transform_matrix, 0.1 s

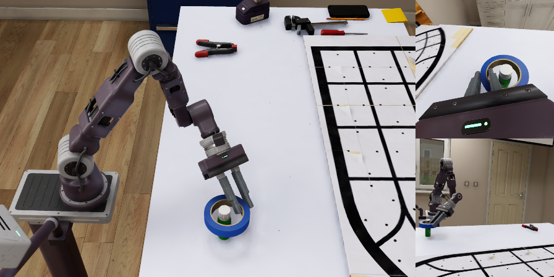R 517 -53 91, 43 -66 -62, -84 -54 0, 22. Camera 471 -811 1073, -4 71 -70, 100 4 -1
matrix: 0.340 -0.839 0.426 0.517 -0.519 -0.545 -0.659 -0.053 0.785 0.003 -0.620 0.091; gripper: 0.022

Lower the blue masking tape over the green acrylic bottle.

matrix: 0.344 -0.838 0.424 0.517 -0.522 -0.546 -0.655 -0.054 0.781 0.004 -0.625 0.048; gripper: 0.000
